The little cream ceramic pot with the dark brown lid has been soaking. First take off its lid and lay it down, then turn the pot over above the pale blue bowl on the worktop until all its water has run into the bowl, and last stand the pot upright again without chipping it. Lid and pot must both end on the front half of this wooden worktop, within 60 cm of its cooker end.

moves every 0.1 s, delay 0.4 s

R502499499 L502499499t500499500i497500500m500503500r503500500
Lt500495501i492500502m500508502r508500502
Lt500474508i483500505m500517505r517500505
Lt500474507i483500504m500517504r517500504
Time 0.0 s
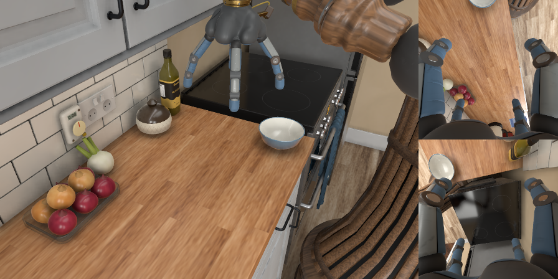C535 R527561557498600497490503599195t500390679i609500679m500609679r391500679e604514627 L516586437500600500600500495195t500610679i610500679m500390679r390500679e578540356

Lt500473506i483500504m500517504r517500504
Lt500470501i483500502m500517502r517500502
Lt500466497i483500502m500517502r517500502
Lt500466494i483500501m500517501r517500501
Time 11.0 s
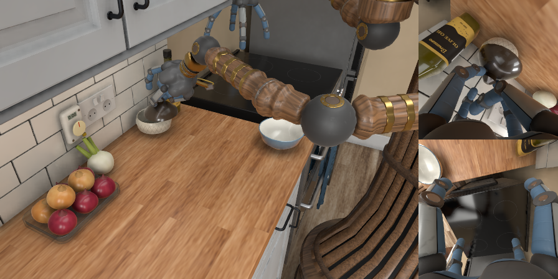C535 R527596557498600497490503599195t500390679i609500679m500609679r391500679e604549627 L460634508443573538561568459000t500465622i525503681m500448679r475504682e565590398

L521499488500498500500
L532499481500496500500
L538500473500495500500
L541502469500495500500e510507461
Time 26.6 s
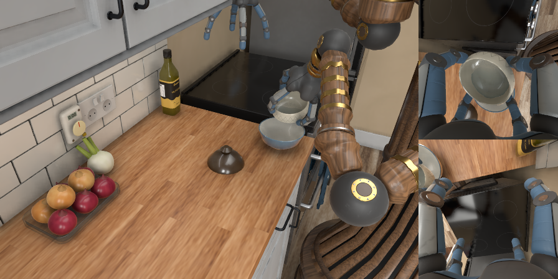C535 R527596557498600497490503599195t500390679i609500679m500609679r391500679e604549627 L570635497482587545593500536114t500564679i571502679m499430679r438501679e577620372

hold
hold
hold
hold
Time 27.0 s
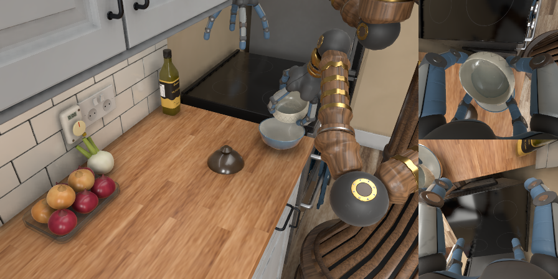C535 R527596557498600497490503599195t500390679i609500679m500609679r391500679e604549627 L570635497482587545593500536114t500564679i571502679m499430679r438501679e577620372

hold
hold
hold
hold
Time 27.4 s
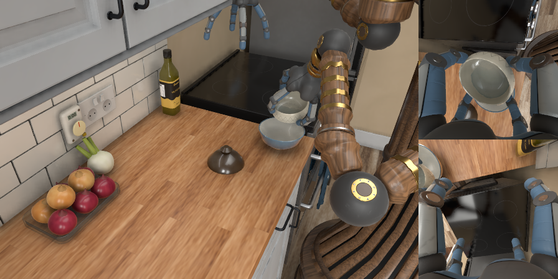C535 R527596557498600497490503599195t500390679i609500679m500609679r391500679e604549627 L570635497482587545593500536114t500564679i571502679m499430679r438501679e577620372

hold
hold
hold
hold
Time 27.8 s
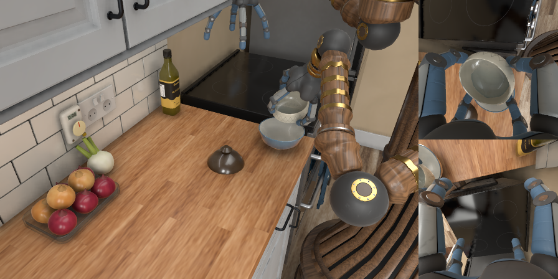C535 R527596557498600497490503599195t500390679i609500679m500609679r391500679e604549627 L570635497482587545593500536114t500564679i571502679m499430679r438501679e577620372

hold
hold
hold
hold
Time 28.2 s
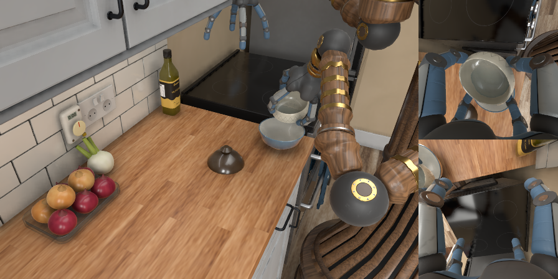C535 R527596557498600497490503599195t500390679i609500679m500609679r391500679e604549627 L570635497482587545593500536114t500564679i571502679m499430679r438501679e577620372

hold
Li475495496m504522496
hold
hold
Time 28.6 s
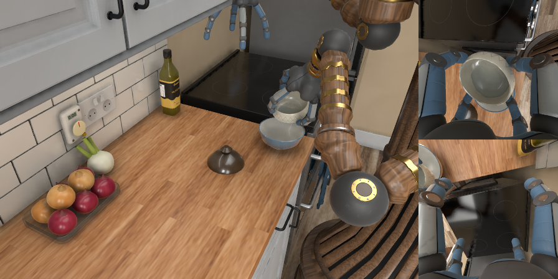C535 R527596557498600497490503599195t500390679i609500679m500609679r391500679e604549627 L570635497482587545593500536114t500564679i571502679m499430679r438501679e577620372

hold
hold
hold
hold
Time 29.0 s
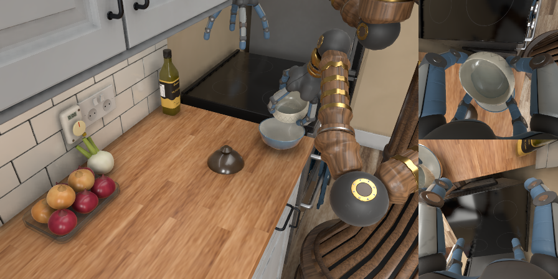C535 R527596557498600497490503599195t500390679i609500679m500609679r391500679e604549627 L570635497482587545593500536114t500564678i571501679m499430679r438501679e577620372

hold
hold
hold
hold
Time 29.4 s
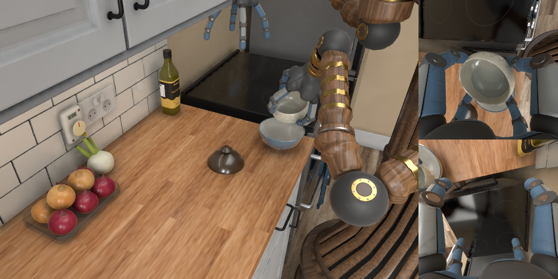C535 R527596557498600497490503599195t500390679i609500679m500609679r391500679e604549627 L570635497482587545593500536114t500564678i571501679m499430679r438501679e577620372

hold
hold
hold
hold
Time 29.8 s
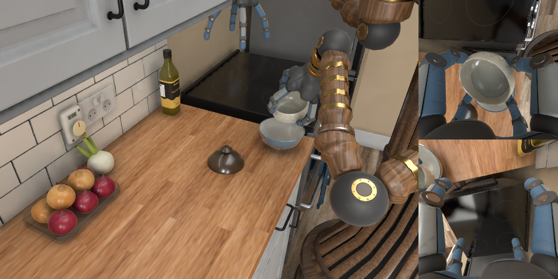C535 R527596557498600497490503599195t500390679i609500679m500609679r391500679e604549627 L570635497482587545593500536114t500564678i571501679m499430679r438501679e577620372

hold
hold
hold
hold
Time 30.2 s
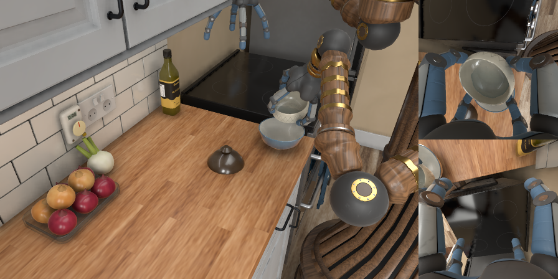C535 R527596557498600497490503599195t500390679i609500679m500609679r391500679e604549627 L570635497482587545593500536114t500564678i571501679m499430679r438501679e577620372

hold
hold
hold
hold
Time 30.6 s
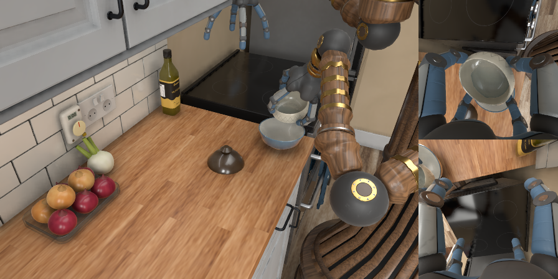C535 R527596557498600497490503599195t500390679i609500679m500609679r391500679e604549627 L570635497482587545593500536114t500564678i571501679m499430679r438501679e577620372

hold
hold
hold
hold
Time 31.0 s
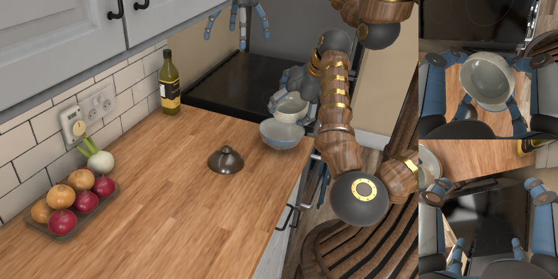C535 R527596557498600497490503599195t500390679i609500679m500609679r391500679e604549627 L570635497482587545593500536114t500564678i571501679m499430679r438501679e577620372

hold
hold
hold
hold
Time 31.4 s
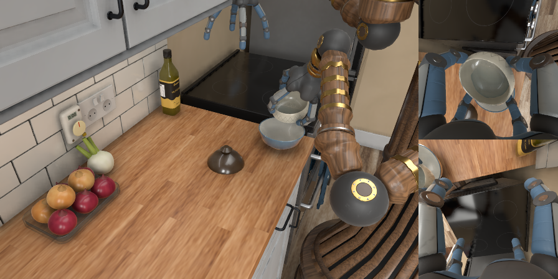C535 R527596557498600497490503599195t500390679i609500679m500609679r391500679e604549627 L570635497482587545593500536114t500564678i571501679m499430679r438501679e577620372

hold
hold
hold
hold
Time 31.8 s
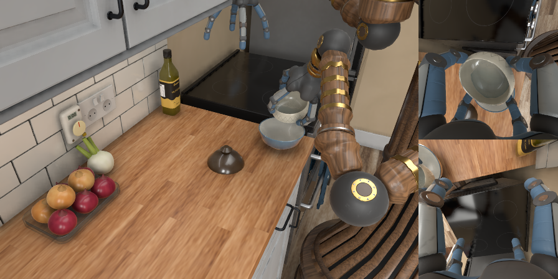C535 R527596557498600497490503599195t500390679i609500679m500609679r391500679e604549627 L570635497482587545593500536114t500564678i571501679m499430679r438501679e577620372

hold
hold
hold
hold
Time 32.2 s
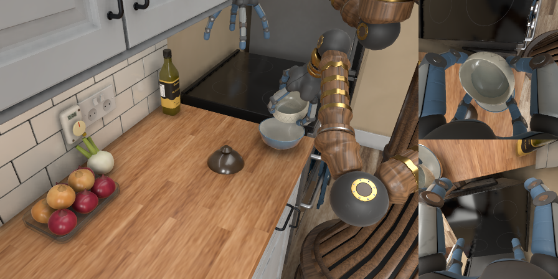C535 R527596557498600497490503599195t500390679i609500679m500609679r391500679e604549627 L570635497482587545593500536114t500564678i571501679m499430679r438501679e577620372

hold
hold
hold
hold
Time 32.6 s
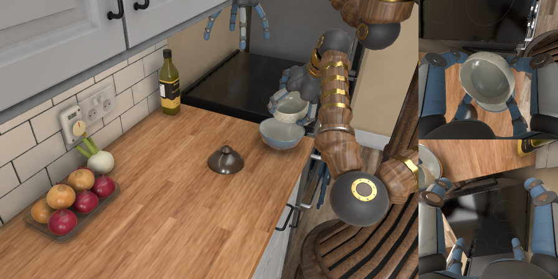C535 R527596557498600497490503599195t500390679i609500679m500609679r391500679e604549627 L570635497482587545593500536114t500564678i571501679m499430679r438501679e577620372

hold
hold
hold
hold
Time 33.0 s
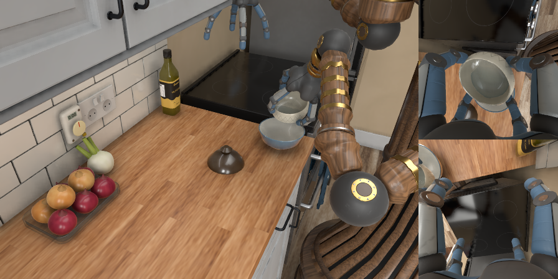C535 R527596557498600497490503599195t500390679i609500679m500609679r391500679e604549627 L570635497482587545593500536114t500564678i571501679m499430679r438501679e577620372

hold
hold
hold
hold
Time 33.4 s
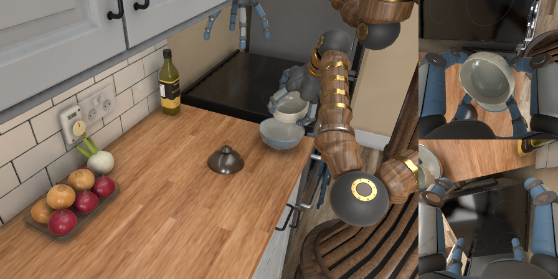C535 R527596557498600497490503599195t500390679i609500679m500609679r391500679e604549627 L570635497482587545593500536114t500564678i571501679m499430679r438501679e577620372

hold
hold
hold
hold
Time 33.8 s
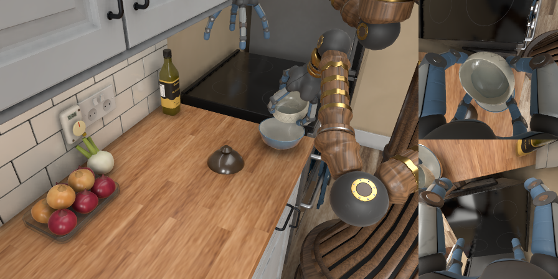C535 R527596557498600497490503599195t500390679i609500679m500609679r391500679e604549627 L570635497482587545593500536114t500564678i571501679m499430679r438501679e577620372

hold
hold
hold
hold
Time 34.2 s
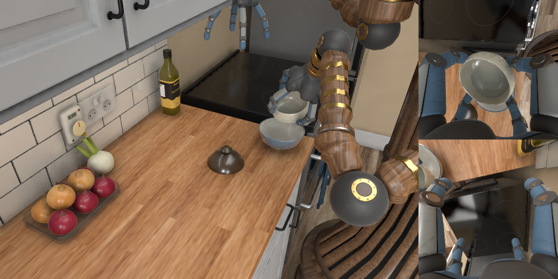C535 R527596557498600497490503599195t500390679i609500679m500609679r391500679e604549627 L570635497482587545593500536114t500564678i571501679m499430679r438501679e577620372

hold
hold
Lt499491499i475494496m504523496r523497495
hold
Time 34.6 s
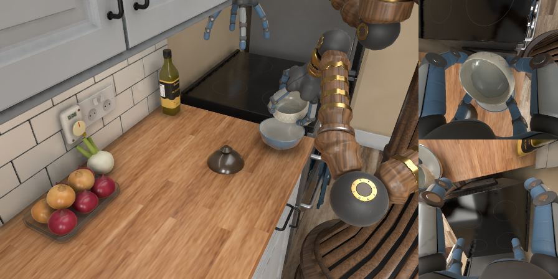C535 R527596557498600497490503599195t500390679i609500679m500609679r391500679e604549627 L570635497482587545593500536114t500564678i571501679m499430679r438501679e577620372

hold
hold
hold
hold
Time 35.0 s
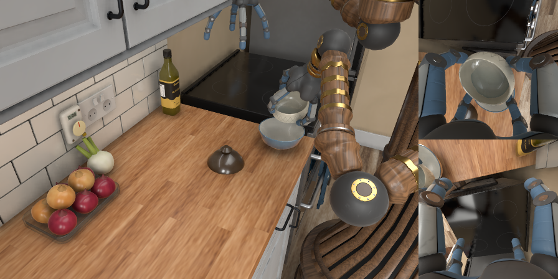C535 R527596557498600497490503599195t500390679i609500679m500609679r391500679e604549627 L570635497482587545593500536114t500564679i571501679m499430679r438501679e577620372

hold
hold
hold
L501498499501500500500
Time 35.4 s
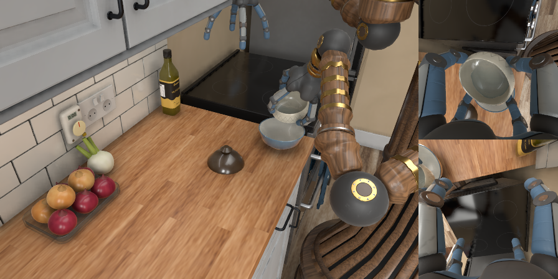C535 R527596557498600497490503599195t500390679i609500679m500609679r391500679e604549627 L570635497482587545593500536114t500564679i571501679m499430679r438501679e577620372

L501497498503500499500
L500497497508500496500
L500496496512500494500e520532485
L499495494515500493500
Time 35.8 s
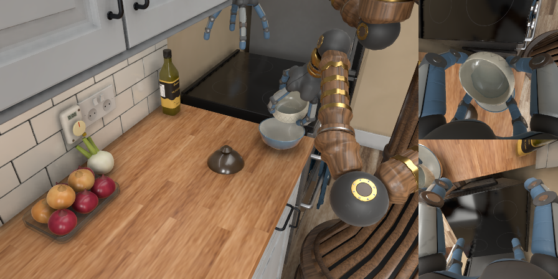C535 R527596557498600497490503599195t500390679i609500679m500609679r391500679e604549627 L570635497482587545593500536114t500564679i571501679m499430679r438501679e577620372

L499495494516500492500
L498495494516500492500
L498496494515500492500
L499497494514500492500
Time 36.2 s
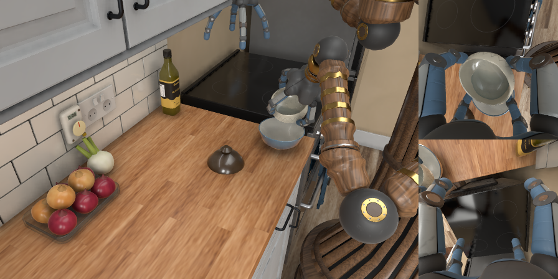C535 R527596557498600497490503599195t500390679i609500679m500609679r391500679e604549627 L570634496488581557593489535114t500564679i571501679m499430679r438501679e583627368

L499498495514500493500
L498497494514500493500
L498497494514500493500
L498498494514500493500
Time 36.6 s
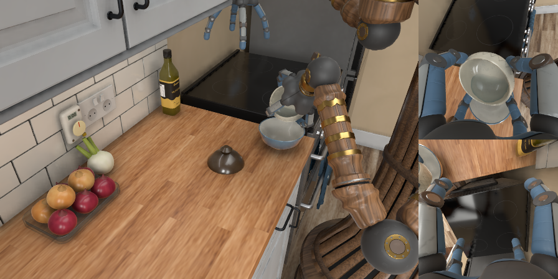C535 R527596557498600497490503599195t500390679i609500679m500609679r391500679e604549627 L569632494498567574590469530114t500563679i571501679m499430679r438501679e596644362

L499498494513500493500
L499498494513500493500
L499499495513500493500t499492498i475496496m504524496r523497495
L499499496514500493500t499492498
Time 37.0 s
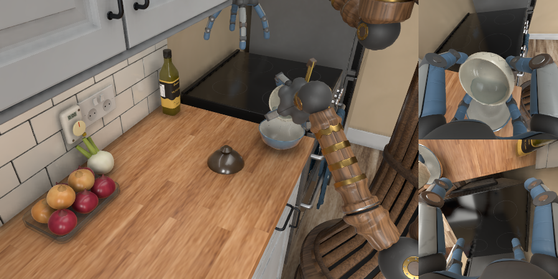C535 R527596557498600497490503599195t500390679i609500679m500609679r391500679e604549627 L568631493504549587586454522114t500563679i571501679m499430679r438501679e608657361

L500499497514499493500
L501499498513500493500t499492499
L501499498513500493500t499492499
L500498498513500493500t499492499
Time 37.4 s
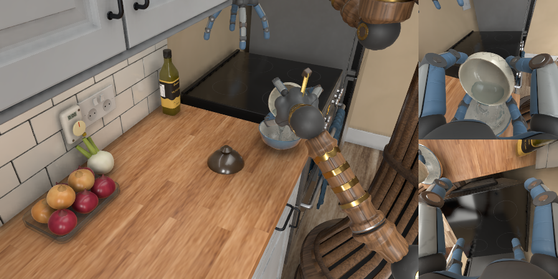C535 R527596557498600497490503599195t500390679i609500679m500609679r391500679e604549627 L567630491509530595580441511114t500563679i571501679m499429679r438500679e621669365

L501497498513500493500t499492499
L501496497514500493500t499492499i475495496
L501494498514500493500t499492499
L499490497514500492500t499492499
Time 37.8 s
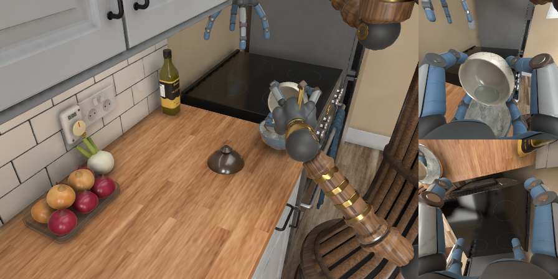C535 R527596557498600497490503599195t500390679i609500679m500609679r391500679e604549627 L566629490510508599573432498114t500563679i571501679m499430679r438500679e632679373

L499486495515500492500t499492499
L498481493516500492500
L498475492516500492500t499492498
L498470492517500492500
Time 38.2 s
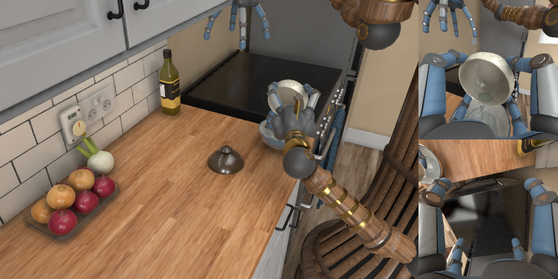C535 R527596557498600497490503599195t500390679i609500679m500609679r391500679e604549627 L566626489510486599565426483114t500563679i571501679m499429679r438500679e642686383

L498468493517500491500t499492499
L498468494516500492500t499492499
L499470494514500493500t499492499
L500480495510500495500t499492499
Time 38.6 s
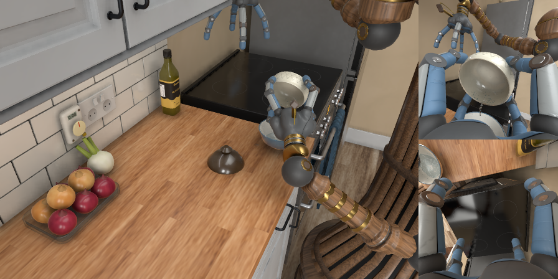C535 R527596557498600497490503599195t500390679i609500679m500609679r391500679e604549627 L564616486507462592556424465114t500563679i572501679m499429679r438500679e648689391

L501489497505500498500t499492499
Lt499492499
L502498499501499500500t499492499
L502499500t499492499
